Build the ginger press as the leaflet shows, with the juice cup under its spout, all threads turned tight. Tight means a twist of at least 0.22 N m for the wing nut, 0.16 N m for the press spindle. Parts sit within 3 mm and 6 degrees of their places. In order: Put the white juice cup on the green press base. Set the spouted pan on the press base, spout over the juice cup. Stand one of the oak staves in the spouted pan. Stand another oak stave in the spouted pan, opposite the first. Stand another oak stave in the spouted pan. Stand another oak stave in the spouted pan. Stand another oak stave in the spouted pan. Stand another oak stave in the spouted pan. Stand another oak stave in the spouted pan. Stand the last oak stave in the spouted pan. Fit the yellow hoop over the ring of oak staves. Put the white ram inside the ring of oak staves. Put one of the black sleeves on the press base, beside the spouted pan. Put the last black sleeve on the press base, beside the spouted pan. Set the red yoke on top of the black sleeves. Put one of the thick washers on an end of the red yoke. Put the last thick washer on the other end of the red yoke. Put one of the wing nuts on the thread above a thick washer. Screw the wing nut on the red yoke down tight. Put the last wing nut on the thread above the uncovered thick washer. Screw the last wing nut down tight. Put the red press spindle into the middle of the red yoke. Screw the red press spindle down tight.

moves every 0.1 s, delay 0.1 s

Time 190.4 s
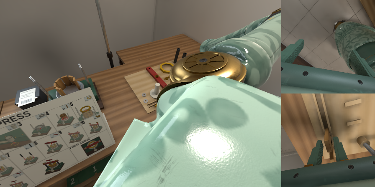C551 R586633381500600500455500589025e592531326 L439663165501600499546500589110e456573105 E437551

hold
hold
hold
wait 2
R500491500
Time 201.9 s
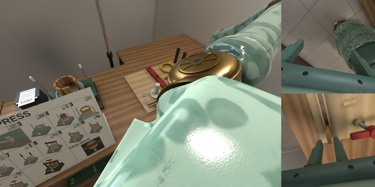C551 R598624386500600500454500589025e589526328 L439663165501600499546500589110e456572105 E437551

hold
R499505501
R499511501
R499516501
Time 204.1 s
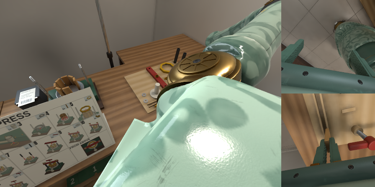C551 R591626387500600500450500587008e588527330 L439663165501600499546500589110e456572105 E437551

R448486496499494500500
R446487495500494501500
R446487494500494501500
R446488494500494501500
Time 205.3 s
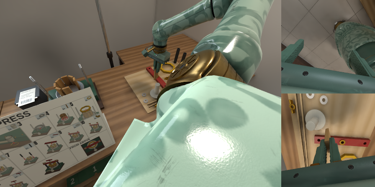C551 R521612378501600500428501570008e573518342 L439663165501600499546500589110e456572105 E437551

R446494489500494501500
R446495488500494500500
R446495488500493500500
R446496488500493501500
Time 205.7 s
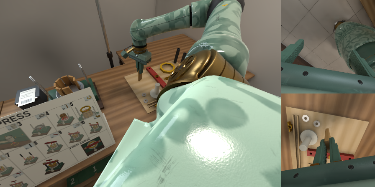C551 R497609373501600500422501563008e564530351 L439663165501600499546500589110e456572105 E437551

R446496488500494501500
R446497487500494500500e454548510
R446498487501494500500e449538506
R446497487501493500500
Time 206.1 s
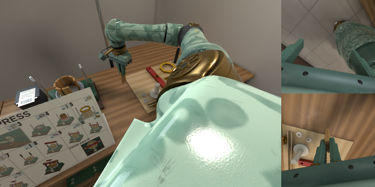C551 R473608368500600499416500555008e548553357 L439663165501600499546500589110e456573105 E437551

R447498486500493500500
R447499486501494501500
R446500486501494501500
R446500486500494500500
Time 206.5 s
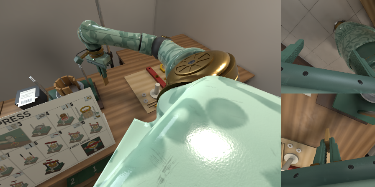C551 R449607362500600500411500546008e523564357 L439663165501600499546500589110e456573105 E437551

R447500486500494500500
R448501486501494501500
R449502487501493501500
R453503488500493501500
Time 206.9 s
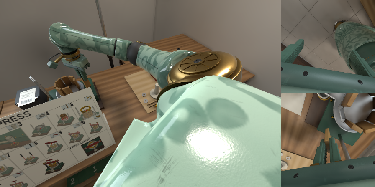C551 R425607356500600500407500538008e499566351 L439663165501600499546500589110e456573105 E437551

R465504492500495501500
R479505496501497501500
R491506499500498501500
R499507500
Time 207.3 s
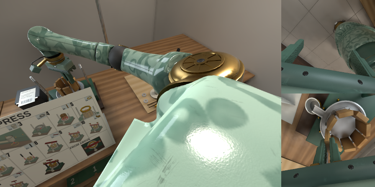C551 R412609353500600500405500531008e483565342 L439663165501600499546500589110e456573105 E437551

hold
R501502501
hold
hold
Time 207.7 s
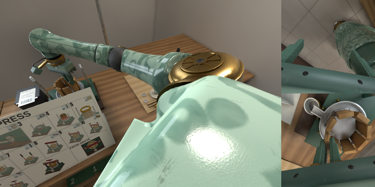C551 R412610353500600500405500531008e482566341 L439663165501600499546500589110e456573105 E437551

hold
R500500500
R500502499
R500504499
R500505499
R500504500
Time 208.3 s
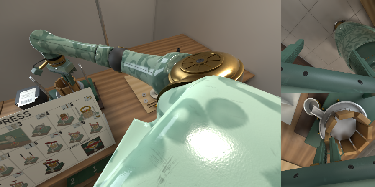C551 R411611353500600500405500531008e482567341 L439663165501600499546500589110e456573105 E437551

R500504500
R500505500
R500505500
R500504500
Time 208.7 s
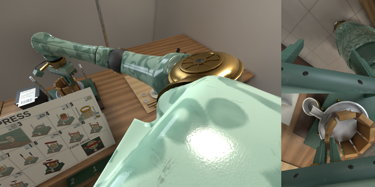C551 R411614353500600500405500531008e482568340 L439663165501600499546500589110e456573105 E437551

R500504500
R501504499
R501503499
R500502500
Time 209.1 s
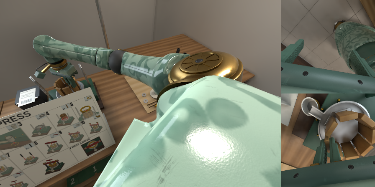C551 R411616353500600500405500531008e482569340 L439663165501600499546500589110e456573105 E437551

hold
hold
hold
hold
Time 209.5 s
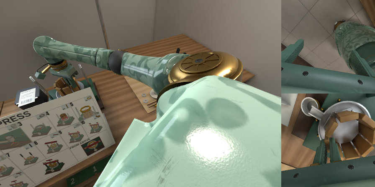C551 R411616353500600500405500531008e482569340 L439663165501600500546500589110e456573105 E437551

hold
hold
hold
hold
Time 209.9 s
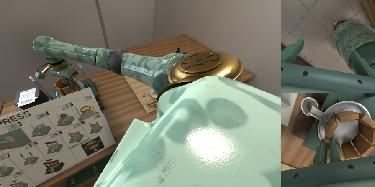C551 R411616353500600500405500531008e482569340 L439663165501600500546500589110e456573105 E437551

hold
hold
R500500500500500500510
hold
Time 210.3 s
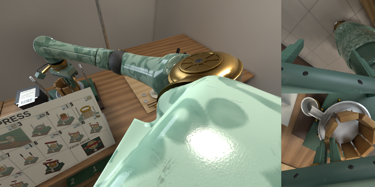C551 R411616353500600500405500531008e482569340 L439663165501600500546500589110e456573105 E437551

hold
R501500500
R501498500
R500491500
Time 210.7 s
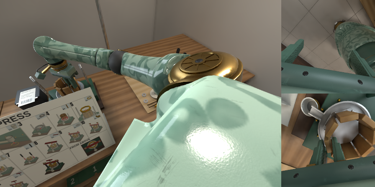C551 R411616353500600500405500531018e482569340 L439663165501600500546500589110e456573105 E437551

R501484500
R504481500500502500500
R510483501500504500500
R524486505500507500500
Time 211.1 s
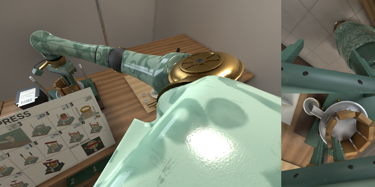C551 R412611353500600500405500532018e483566341 L439663165501600499546500589110e456573105 E437551

R539489509500510500500
R548494514499512500500
R551498518499512500500
R551502520499513499500e549500517
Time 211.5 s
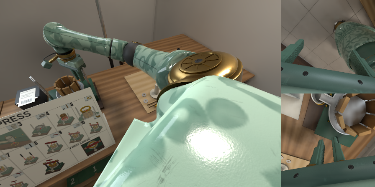C551 R427606357499600500411499545018e498566350 L439663165501600500546500589110e456573105 E437551

R550505522499514499513
R548507525500515500500
R547509526500515500500
R547511526499515499500
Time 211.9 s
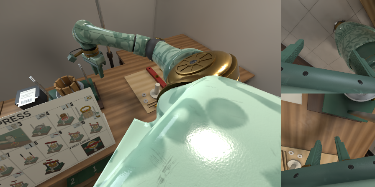C551 R448608366499600500422499563031e520565357 L439663165501600500546500589110e456573105 E437551

R546513527499515499500
R545514528500515500500
R545514528500515500500
R545514527500515500500
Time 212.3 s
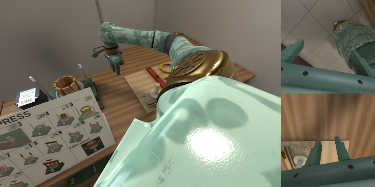C551 R468614378499600500438500579031e539561357 L439663165501600500546500589110e456573105 E437551

R545514527500515500500
R545514526500515500500
R545514526500515499500
R545514525500514499500
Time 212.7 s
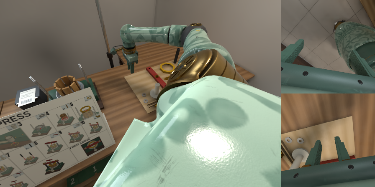C551 R488620390499600500458500591031e552552356 L439663165501600500546500589110e456573105 E437551

R546513525500514500500
R547512524501514500500
R547512523501514500500
R547512523500514500500
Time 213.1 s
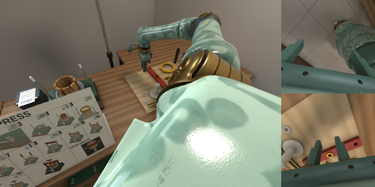C551 R509626401499600500479500598031e558544355 L439663165501600500546500589110e456573105 E437551

R548512522500514500500
R548511521500514500500
R549510520500514499500
R548509518500515499500
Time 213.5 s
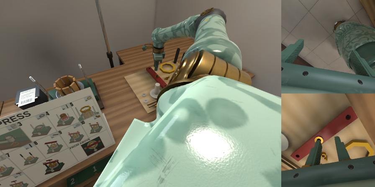C551 R530632410499600500501500600031e559542354 L439663165501600500546500589110e456573105 E437551

R545509516501514500500
R533508512501512500500
R520507507500509499500
R508507502500505499500
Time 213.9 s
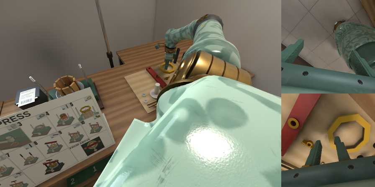C551 R548636417499600500521500598031e559546354 L439663165501600500546500589110e456573105 E437551

R502507500
hold
R500501500
hold
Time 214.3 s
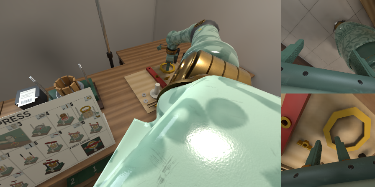C551 R551639418500600500526500597031e558550354 L439663165501600499546500589110e456573105 E437551

hold
R499504499
R499509499
R500513500
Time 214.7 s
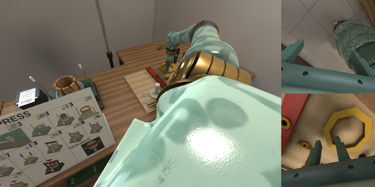C551 R550640418500600500526500597031e558550354 L439663165501600500546500589110e456573105 E437551

R500514500499500501500
R500511500
R500506500
R500502500
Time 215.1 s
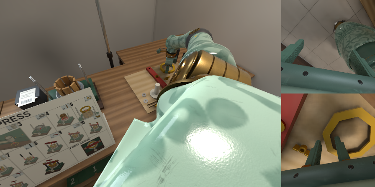C551 R550645417499600499526501597031e556556354 L439663165501600499546500589110e456573105 E437551

hold
hold
R500500500501500500468
hold
hold
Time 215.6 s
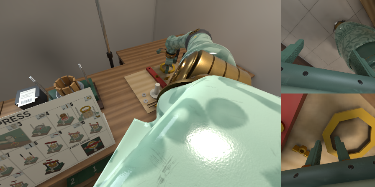C551 R550646418499600500526500597031e556557354 L439663165501600499546500589110e456573105 E437551

hold
hold
hold
R500493499
R498485498
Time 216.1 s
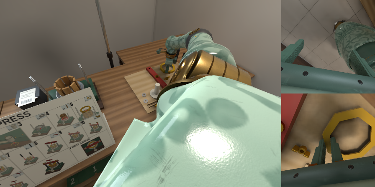C551 R550646417499600500526500597013e556556354 L439663165501600499546500589110e456573105 E437551

R490478493
R479475486
R469475479
R460478473
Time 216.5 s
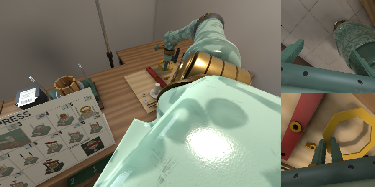C551 R544636413499600501526500597013e559545354 L439663165501600499546500589110e456573105 E437551

R456480471
R455481471499501500500
R455481472
R455480472
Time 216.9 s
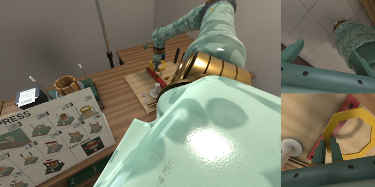C551 R525627401500600500527500596013e561532353 L439663165501600499546500589110e456573105 E437551

R455479472
R455479473500500501500
R455478474
R455478475499501501500
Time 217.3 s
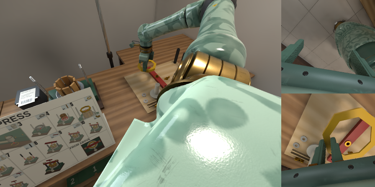C551 R505618389500600500527500596013e560530353 L439663165501600499546500589110e456573105 E437551

R456477475
R456476476e487555505
R457475477500501500500e474559505
R455475478e463547505
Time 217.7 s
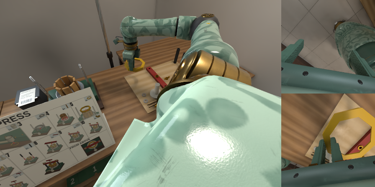C551 R486607379499600500528501596013e556546355 L439663165501600499546500589110e456572105 E437551

R454475478
R454474478
R454474478
R454475479500501501500
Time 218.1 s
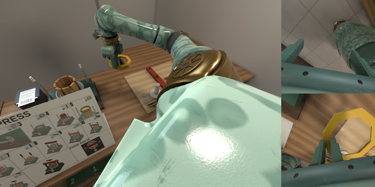C551 R466596370499600500528500596013e538560358 L439663165501600499546500589110e456573105 E437551

R454476480
R454477480e452485499
R453478480e454478497
R452479481e453479493
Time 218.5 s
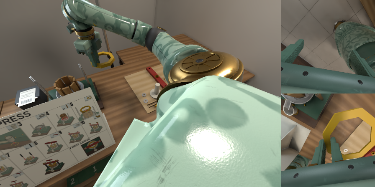C551 R445586361499600500529500596013e517557358 L439663165501600499546500589110e456573105 E437551

R451482482500501501500e453479489
R450487482e451485483
R449492483
R449500483
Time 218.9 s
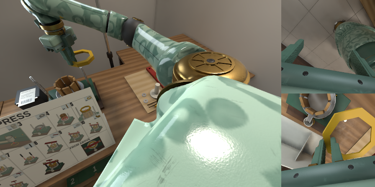C551 R424579353500600499530501595013e496548353 L439663165501600499546500589110e456573105 E437551

R452509484501501501500
R456518486
R464530490
R472539493
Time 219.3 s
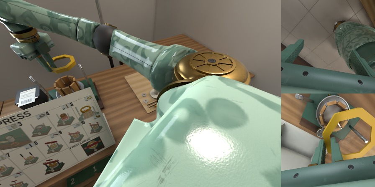C551 R403584346500600500530500595013e475547340 L439663165501600499546500589110e456573105 E437551

R482543495
R490542498
R496533500
R499523500
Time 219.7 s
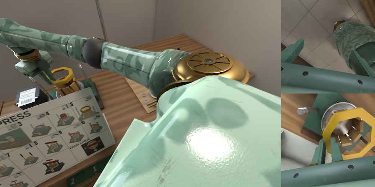C551 R396602344499600500531500595013e467553331 L439663165501600499546500589110e456573105 E437551

R501512500
hold
hold
hold
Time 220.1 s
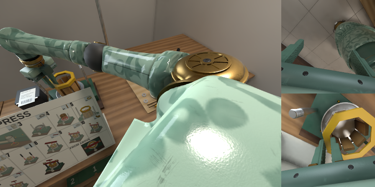C551 R396606344499600500531500595013e467556330 L439663165501600499546500589110e456573105 E437551

R500501501
R500503501
R501504500500501499500
R501504500
R500504500
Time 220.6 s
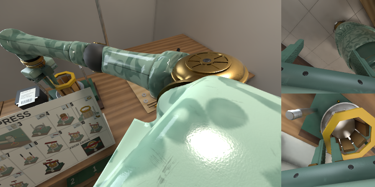C551 R396607345499600500531500595013e467557329 L439663165501600499546500589110e456573105 E437551

R500504500
R501504500
R501505500
R501505501
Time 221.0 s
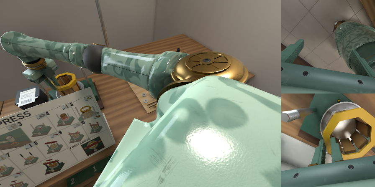C551 R396609345500600500531500595013e467557329 L439663165501600499546500589110e456573105 E437551

R500504500
R500504500
R500504500
R500499500
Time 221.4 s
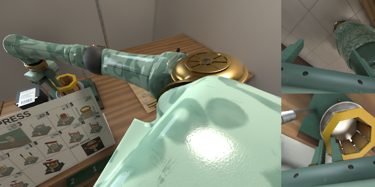C551 R396611345500600500531500595013e467558328 L439663165501600499546500589110e456573105 E437551

R501499500
hold
hold
hold
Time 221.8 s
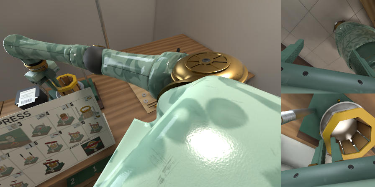C551 R396611345500600500531500595013e467558328 L439663165501600499546500589110e456573105 E437551

hold
R500500500500500500510
hold
R500499500
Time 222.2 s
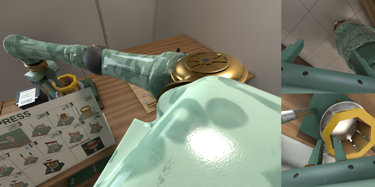C551 R396612345500600500531500595023e467558328 L439663165501600499546500589110e456573105 E437551

R500495500
R501490500
R509488501
R521489503
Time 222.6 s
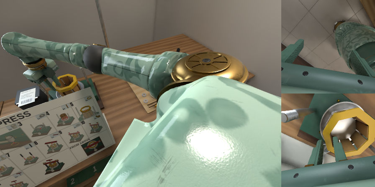C551 R396609345500600500531500595023e467558329 L439663165501600500546500589110e456573105 E437551

R536491506
R548490508
R555491509
R557492508
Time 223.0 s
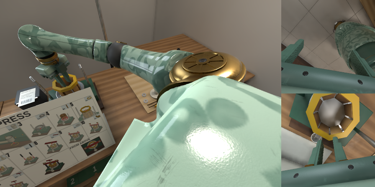C551 R413604348499600501531500595023e482562342 L439663165501600500546500589110e456573105 E437551

R557494508
R557495508499499499522
R556497508
R557500509
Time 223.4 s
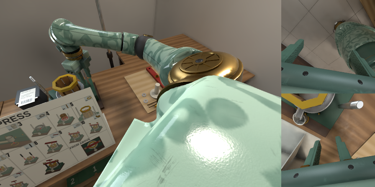C551 R437602351498600501531500595045e506562355 L439663165501600500546500589110e456573105 E437551

R557503509
R556505509
R556508509
R556510508
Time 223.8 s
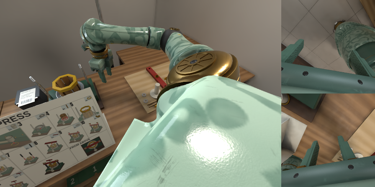C551 R462603355499600501531500595045e531558359 L439663165501600500546500589110e456573105 E437551

R555511509
R555512509
R554512509
R554513509
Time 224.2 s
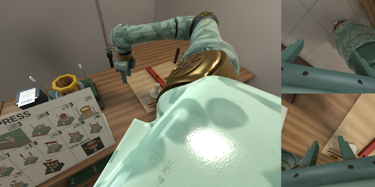C551 R486609359499600500531500595045e555544356 L439663165501600500546500589110e456573105 E437551

R554513509
R554513508
R553513508
R551512508
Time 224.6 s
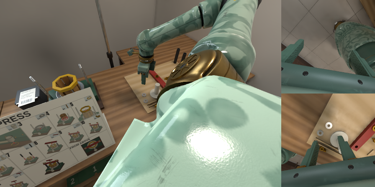C551 R510615362499600500531500595045e570525347 L439663165501600500546500589110e456573105 E437551

R540511507
R526509505
R513508502
R504508500
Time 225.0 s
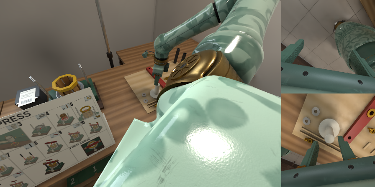C551 R525620365499600500531500595045e575518340 L439663165501600500546500589110e456573105 E437551

R501506500
hold
R499500500500499500500
hold
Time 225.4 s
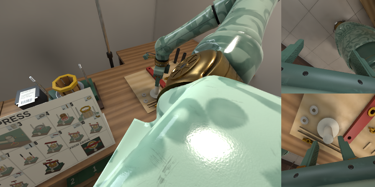C551 R525622365499600500531500595045e575518341 L439663165501600499546500589110e456573105 E437551

R500500499500500500500
hold
hold
R500503500
